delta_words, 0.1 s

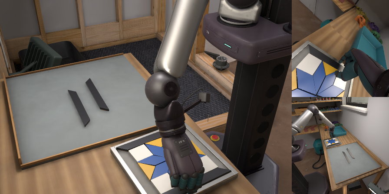R 90 606 526, -6 99 10, 48 12 -87, 16, tips 15 25 125, 15 69 125, 6 43 74, -10 40 66, -22 39 60. Base. Camera 650, 0 57 83, 100 0 0

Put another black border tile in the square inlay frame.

R up 7 open 3t500498500i499502500m500500500r500499500l500500500 B500500500
